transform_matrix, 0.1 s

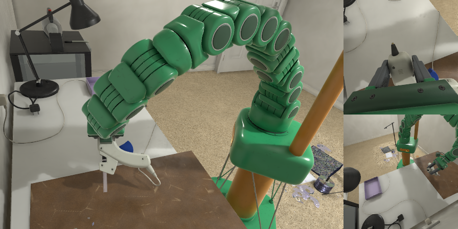R 571 422 903, 32 -56 -77, -87 -50 0, 53. Camera 265 943 1388, 18 -82 -54, -94 -30 15
matrix: 0.382 -0.867 0.321 0.571 -0.665 -0.499 -0.556 0.422 0.642 -0.002 -0.767 0.903; gripper: 0.053

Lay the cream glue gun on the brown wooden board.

matrix: 0.460 -0.867 0.192 0.541 -0.800 -0.498 -0.335 0.447 0.386 0.000 -0.923 0.862; gripper: 0.043
